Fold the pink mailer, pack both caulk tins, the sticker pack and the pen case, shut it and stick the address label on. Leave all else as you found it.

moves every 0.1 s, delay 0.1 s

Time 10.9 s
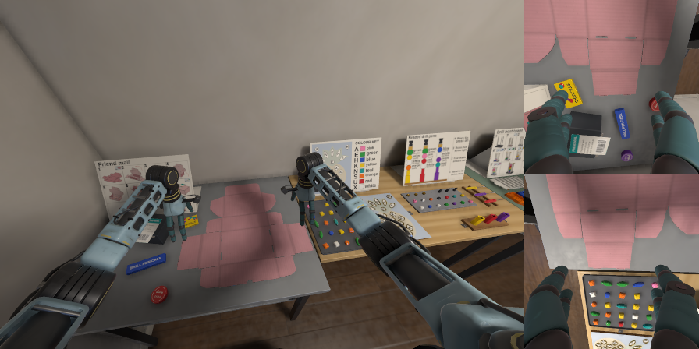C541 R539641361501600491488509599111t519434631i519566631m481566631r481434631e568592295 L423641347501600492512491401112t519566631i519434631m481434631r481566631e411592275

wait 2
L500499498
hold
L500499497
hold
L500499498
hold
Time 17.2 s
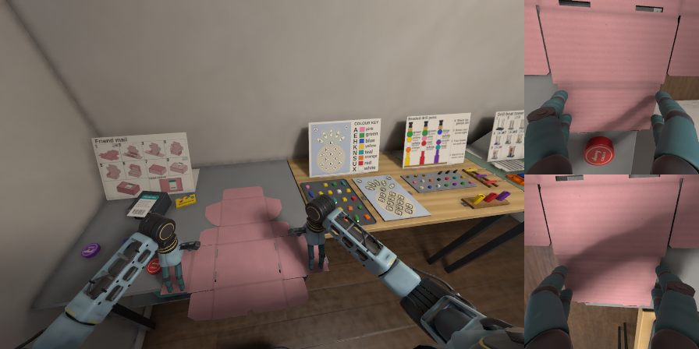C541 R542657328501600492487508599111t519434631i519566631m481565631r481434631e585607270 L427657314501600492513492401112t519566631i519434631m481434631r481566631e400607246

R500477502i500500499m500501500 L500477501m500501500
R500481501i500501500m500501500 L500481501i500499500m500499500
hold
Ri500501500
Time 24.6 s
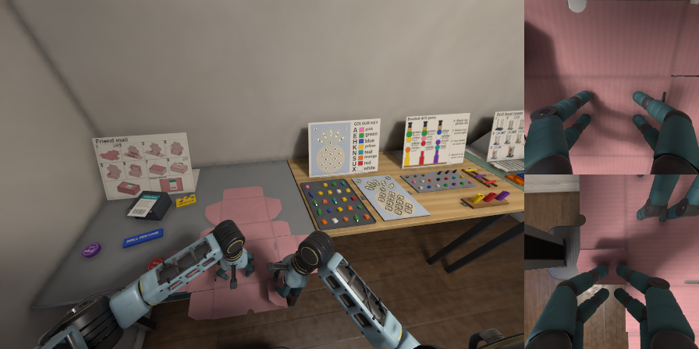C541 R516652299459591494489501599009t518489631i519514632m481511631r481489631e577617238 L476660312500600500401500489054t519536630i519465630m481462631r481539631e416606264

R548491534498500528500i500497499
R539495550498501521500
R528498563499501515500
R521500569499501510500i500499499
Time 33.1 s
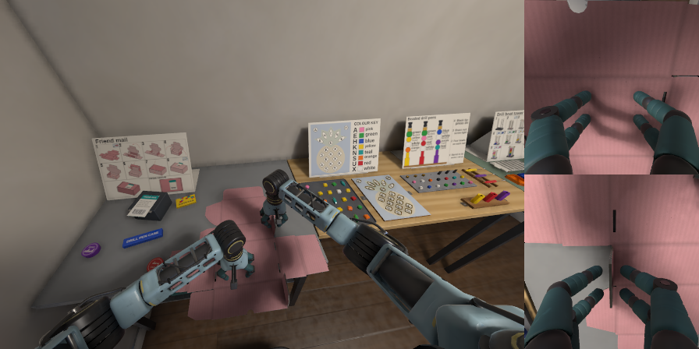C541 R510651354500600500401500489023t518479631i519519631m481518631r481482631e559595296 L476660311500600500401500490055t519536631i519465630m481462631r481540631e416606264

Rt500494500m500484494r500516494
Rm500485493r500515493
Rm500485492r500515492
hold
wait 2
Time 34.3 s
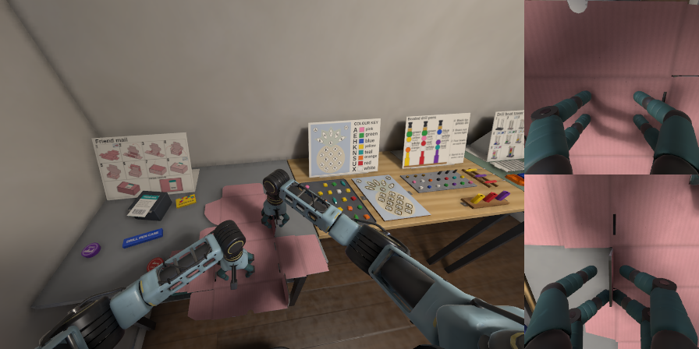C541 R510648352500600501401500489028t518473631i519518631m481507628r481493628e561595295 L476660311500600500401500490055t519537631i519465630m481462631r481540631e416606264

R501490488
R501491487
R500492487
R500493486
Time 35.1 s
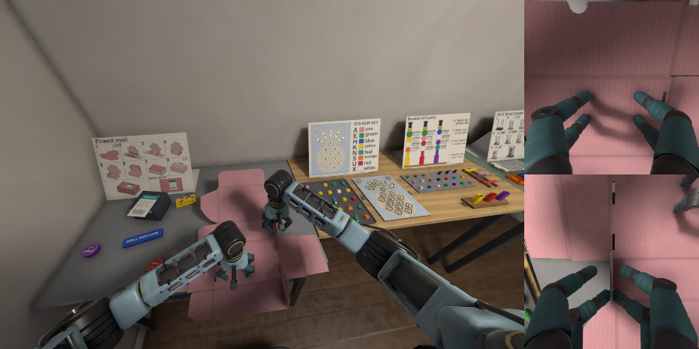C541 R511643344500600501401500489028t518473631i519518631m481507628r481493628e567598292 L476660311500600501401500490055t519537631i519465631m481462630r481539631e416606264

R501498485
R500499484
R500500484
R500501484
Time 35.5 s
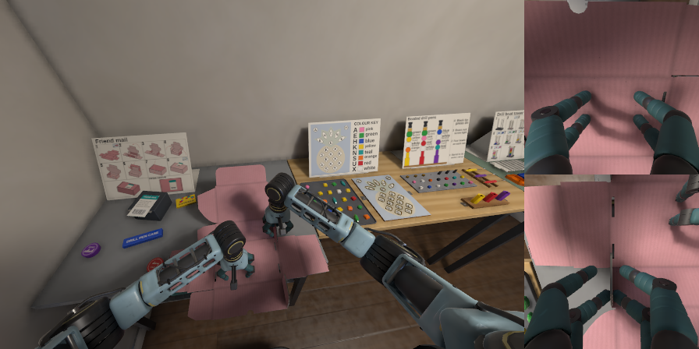C541 R511642339500600501401500489028t518473631i519518631m481507628r481493628e568599290 L476660311500600501401500490055t519537631i519465631m481462630r481539631e416606264

R501502485
R500503484
R500504484
R500505485
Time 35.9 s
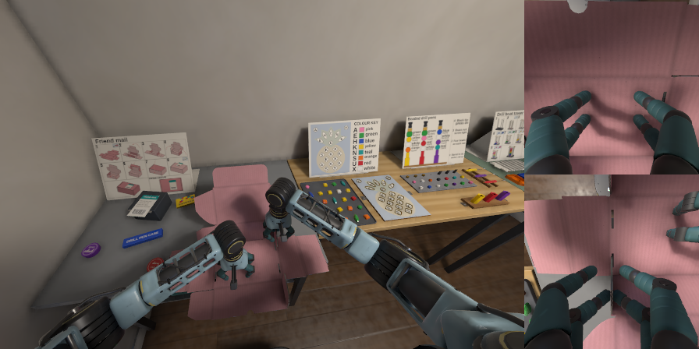C541 R511643334500600501401500489028t518473631i519518631m481507628r481493628e571601288 L476660311500600500401500490055t519537631i519465631m481462630r481540631e416606264

R500506485
R500507486
R500508486
R499509486
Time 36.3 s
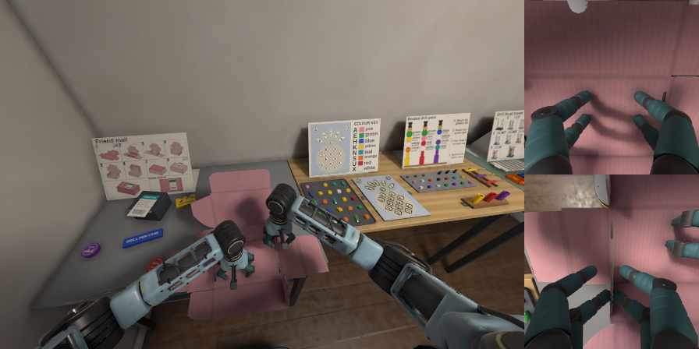C541 R511645329500600501401500489028t518473631i519518631m481507628r481493628e573602285 L476660311500600500401500490055t519537631i519465630m481462631r481540631e416606264

R499510487
R499511488
R499512489
R499514493497500499500
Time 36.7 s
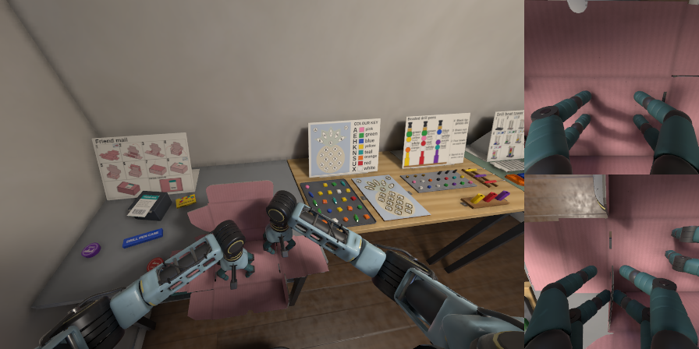C541 R511647325500600501401500489028t518473631i519518631m481507627r481493627e574604283 L476660311500600500401500490055t519537631i519465630m481462631r481539631e416606264

R499517496494500499500
R499521498491500499500
R499524499491500499500m500488494
R499524500491500499500r500515493
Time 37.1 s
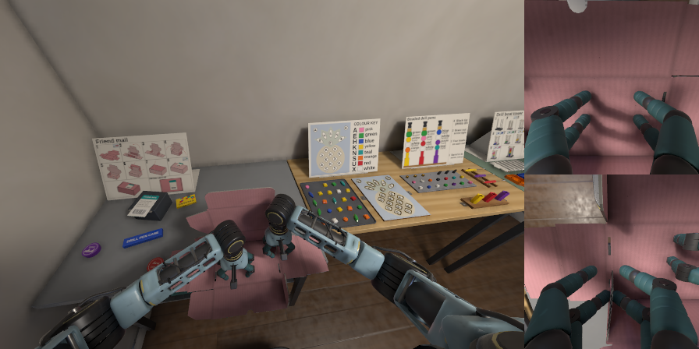C541 R511651324501600496401500489028t518473631i519518631m481505626r481492627e572604284 L476660312500600500401500490056t519537631i519465630m481462631r481539631e416606265

R499525500491500499500
R499525500
R499525500496499499500m500489495
R499520500
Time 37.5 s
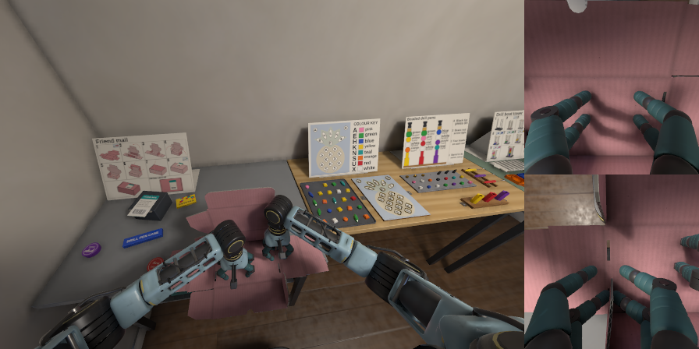C541 R511657324501599488401500490028t518473631i519518631m481505626r481492627e569605284 L476660312500600500401500490056t519537631i519465630m481462631r481539631e416606265

hold
hold
hold
R499509500498500500500 L497495496499498499500
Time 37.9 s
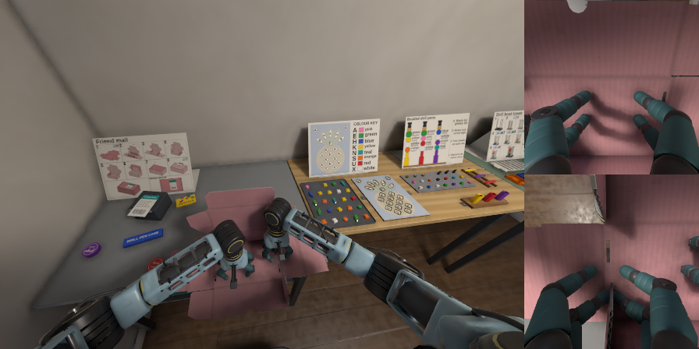C541 R510659325502599488401501489028t518473631i519518631m481505626r481492627e569605284 L476660312500600500401500490056t518537631i519465630m481462631r481539631e416606265

L497482492498496496500
L497473482496490488500
L496471473493485479500t500501500i500498500m500499500r500501500e470502472
L494478465490480472500
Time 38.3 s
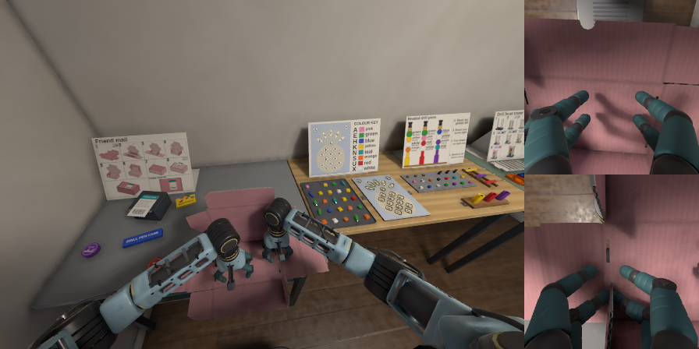C541 R510659324502599487401500489028t518473631i519518631m481505626r481492627e569605284 L475652306512599497402511481061t519539631i519462631m481461631r481539631e410607259

L494483463488478470500
L495487462487477469500i500499500
L496489463486477470500
L499493464484477471500
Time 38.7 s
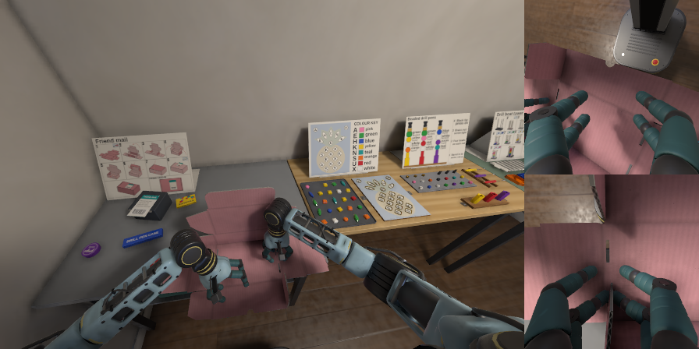C541 R511660324502599487401500489028t518473631i519518631m481505626r481492627e569605284 L475647293547588491420538454063t519540631i519460631m481461631r481540631e399608241

L501497466481476473500
L504502468479476474500
L507506470477476476500
L509509472475477478500
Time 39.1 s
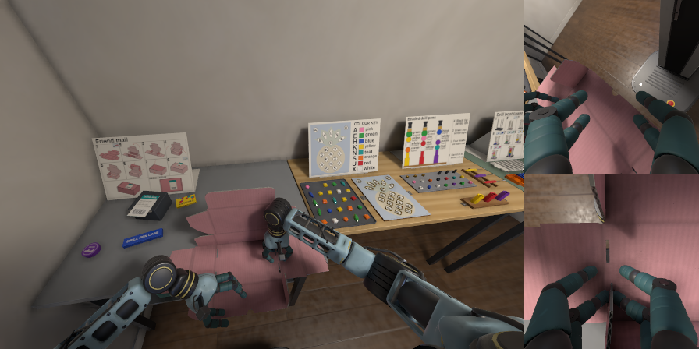C541 R511660324502599487401500489028t518473631i519518631m481505626r481492627e569605284 L476646282574567490450544425063t519540631i519460631m481461631r481540631e394606224

L511511473473478479500
L512513474472478480500
L513513475472478480500
L513514475472479481500
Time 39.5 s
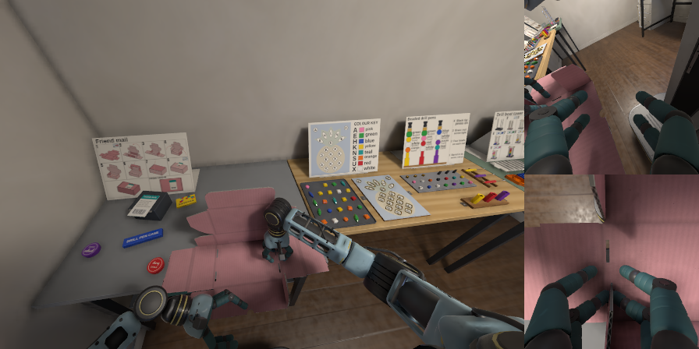C541 R511660324502599487401500489028t518473631i519518631m481505626r481492627e569605284 L481650273590544493481524405063t519540631i519460631m481461631r481540631e397606211

L513514475472479481500
L517517476474478480500
L521521479476476481500
L529527487484476483500
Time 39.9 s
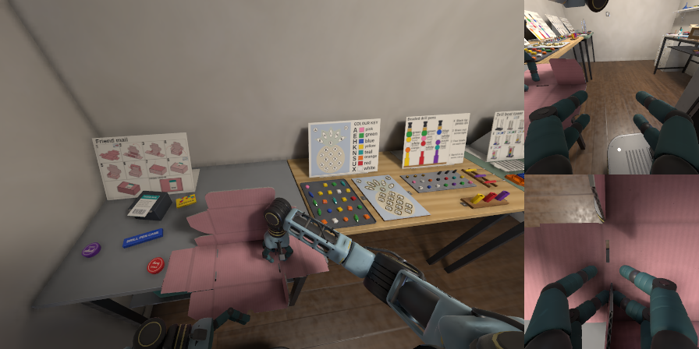C541 R511660324502599487401500489028t518473631i519518631m481505626r481492627e569605284 L486655265597522507509494401063t519540631i519460631m481461631r481540631e405607200

L536533496491476486500
L540536504498476489500
L542537508501477492500
L540532513502480494500
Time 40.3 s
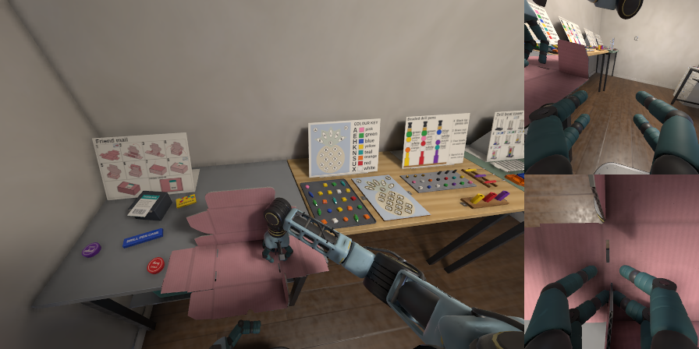C541 R511660324502599488401500489028t518473631i519518631m481505626r481492627e569605284 L499666265594508533534483408063t519540631i519460631m481461631r481540631e425612194

L537525517501484496500
L531513522500490498500
L525503526
L520493526
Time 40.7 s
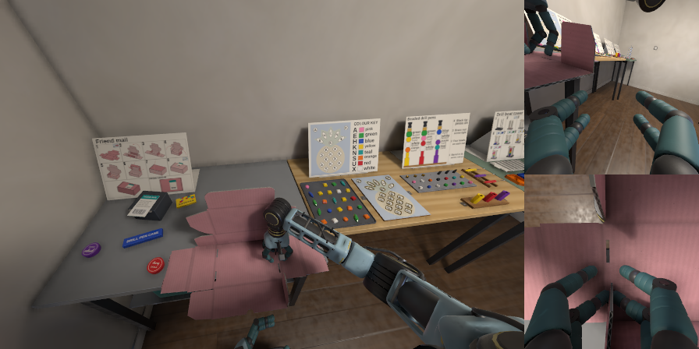C541 R510660324502599488401500489028t518473631i519518631m481505626r481492627e569605284 L510672272588503547547483413063t519540631i519460631m481461631r481540631e439615198

L516486524
L510477516
L504470509
L500467508
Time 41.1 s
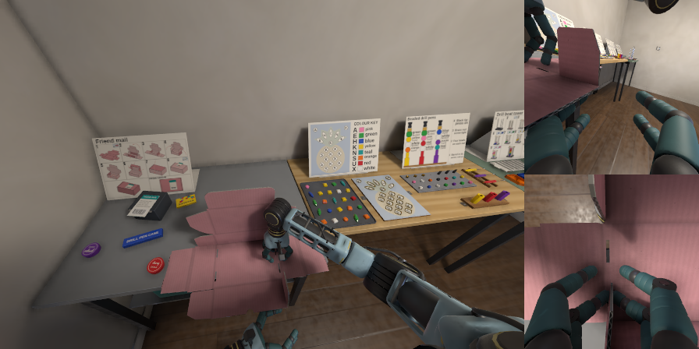C541 R510660324502599488401500489028t518473631i519518631m481505626r481492627e569605284 L515665278588504547547483413063t519540631i519460631m481461631r481540631e440615199

L499466511
L498468517
L498471522
L497475526
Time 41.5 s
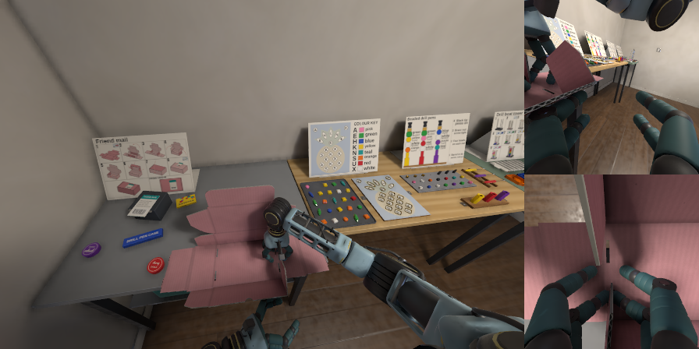C541 R510659324502599488401500489028t518473631i519518631m481505626r481492627e569605284 L514656282588504547547482414063t519540631i519460631m481461631r481540631e436615197

L496480527
L497485524
L497489519i500496500
Li500494500
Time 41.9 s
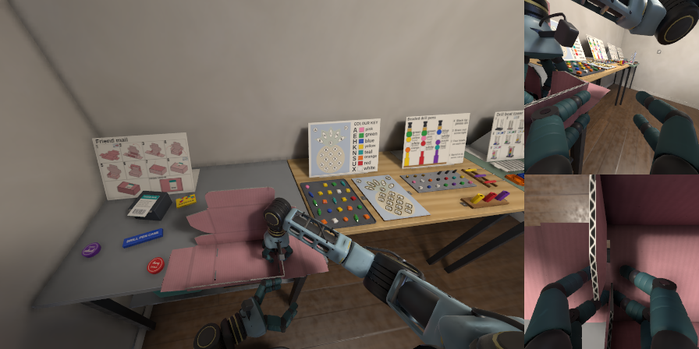C541 R510660324502599488401500489028t518473631i519518631m481505626r481492627e569605284 L514649290588504547547482413059t519540631i519464631m481461631r481540631e433617202

L499497506
Li500493500
hold
Li500493499
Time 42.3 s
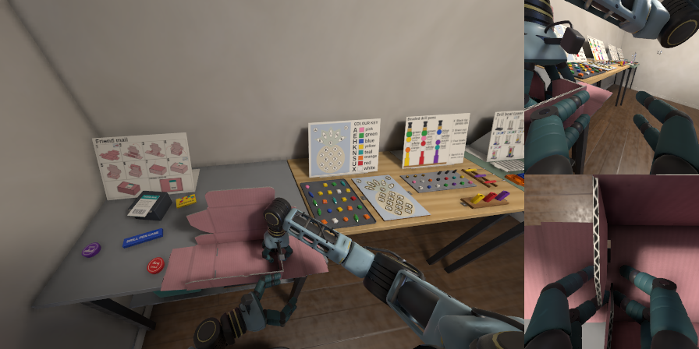C541 R510660324502599488401500489028t518473631i519518631m481505626r481492627e569605284 L514648292588504547547483413061t519540631i519462631m481461631r481540631e433617203

hold
Rt500516500i500486496 Li500492499
Rt500521496i500484494 Li500492500
Rt500523493i500485494
Rt500523489i500485492
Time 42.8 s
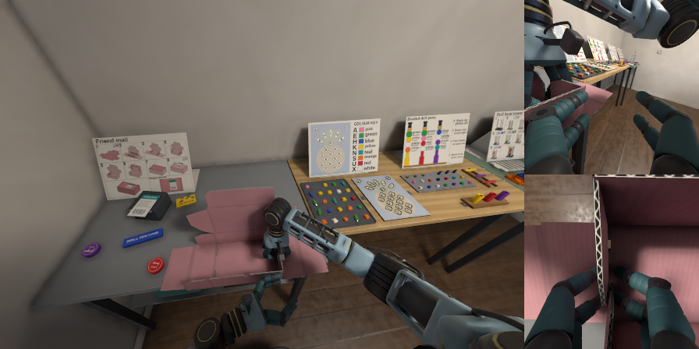C541 R510660324502599488401500489000t518491629i519506627m481505626r481492627e569605284 L514648292588504547547483413063t519540631i519461631m481461631r481540631e433617203

Rt500522488i500486492
Rt500522486 Li500492500
Rt501523483i500484491
Rt501523483
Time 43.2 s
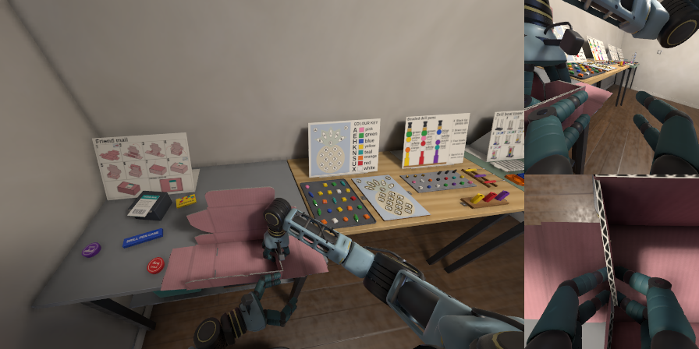C541 R510660324502599488401500489000t518496627i519509628m481505626r481492627e569605284 L514648292588504547547483413063t519540631i519461631m481461631r481540631e433617203

hold
hold
Li500492501
L491504498500502500500
R500508499 L476510491500506500500i500491501
